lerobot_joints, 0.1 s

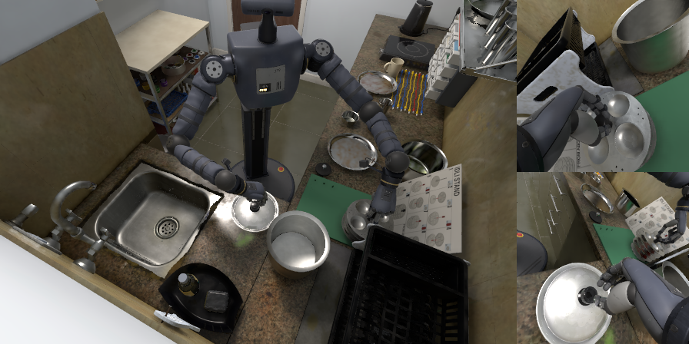R joints 39 40 -38 95 84 -83 -55, 495 -170 102, 0 0 -100, 0 100 0, 16, tips 15 32 125, 21 62 125, 4 62 125, -13 62 121, -27 64 109. L joints 59 32 -45 66 63 -66 -15, 699 229 153, 1 0 -100, -83 55 0, 15, tips 12 -30 123, 22 -52 121, 3 -68 125, -10 -43 56, -22 -42 51. Torso joints 770. Base. Camera 1012 -303 1028, -56 16 -81, 26 96 1
{"right_j1.pos": 38.6, "right_j2.pos": 39.7, "right_j3.pos": -38.0, "right_j4.pos": 95.1, "right_j5.pos": 83.8, "right_j6.pos": -82.7, "right_j7.pos": -55.2, "right_grip.pos": 16, "right_thumb_x.pos": 14.7, "right_thumb_y.pos": 31.6, "right_thumb_z.pos": 124.5, "right_index_x.pos": 21.0, "right_index_y.pos": 62.2, "right_index_z.pos": 125.2, "right_middle_x.pos": 3.6, "right_middle_y.pos": 62.4, "right_middle_z.pos": 125.4, "right_ring_x.pos": -12.9, "right_ring_y.pos": 62.4, "right_ring_z.pos": 121.4, "right_little_x.pos": -27.4, "right_little_y.pos": 64.4, "right_little_z.pos": 108.9, "left_j1.pos": 59.3, "left_j2.pos": 31.9, "left_j3.pos": -44.9, "left_j4.pos": 65.9, "left_j5.pos": 63.5, "left_j6.pos": -65.6, "left_j7.pos": -14.7, "left_grip.pos": 16, "left_thumb_x.pos": 11.9, "left_thumb_y.pos": -29.6, "left_thumb_z.pos": 123.2, "left_index_x.pos": 22.5, "left_index_y.pos": -52.0, "left_index_z.pos": 121.5, "left_middle_x.pos": 3.3, "left_middle_y.pos": -67.7, "left_middle_z.pos": 125.3, "left_ring_x.pos": -10.1, "left_ring_y.pos": -43.3, "left_ring_z.pos": 55.7, "left_little_x.pos": -22.0, "left_little_y.pos": -41.8, "left_little_z.pos": 50.6, "t1.pos": 769.8, "forward.pos": 0.0, "left.pos": 0.0, "turn_left.pos": 0.0}

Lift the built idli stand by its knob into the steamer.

{"right_j1.pos": 38.6, "right_j2.pos": 39.7, "right_j3.pos": -38.0, "right_j4.pos": 95.0, "right_j5.pos": 83.8, "right_j6.pos": -82.7, "right_j7.pos": -55.3, "right_grip.pos": 16, "right_thumb_x.pos": 14.7, "right_thumb_y.pos": 31.9, "right_thumb_z.pos": 124.6, "right_index_x.pos": 21.3, "right_index_y.pos": 61.7, "right_index_z.pos": 125.8, "right_middle_x.pos": 3.6, "right_middle_y.pos": 62.4, "right_middle_z.pos": 125.4, "right_ring_x.pos": -12.9, "right_ring_y.pos": 62.5, "right_ring_z.pos": 121.4, "right_little_x.pos": -27.4, "right_little_y.pos": 64.5, "right_little_z.pos": 108.9, "left_j1.pos": 59.4, "left_j2.pos": 31.7, "left_j3.pos": -45.1, "left_j4.pos": 65.6, "left_j5.pos": 63.3, "left_j6.pos": -65.7, "left_j7.pos": -14.7, "left_grip.pos": 1, "left_thumb_x.pos": 12.9, "left_thumb_y.pos": -47.6, "left_thumb_z.pos": 117.2, "left_index_x.pos": 22.5, "left_index_y.pos": -51.0, "left_index_z.pos": 120.4, "left_middle_x.pos": 4.3, "left_middle_y.pos": -53.7, "left_middle_z.pos": 120.3, "left_ring_x.pos": -10.3, "left_ring_y.pos": -43.5, "left_ring_z.pos": 55.6, "left_little_x.pos": -21.6, "left_little_y.pos": -41.9, "left_little_z.pos": 50.5, "t1.pos": 769.9, "forward.pos": -0.1, "left.pos": 0.0, "turn_left.pos": 0.0}
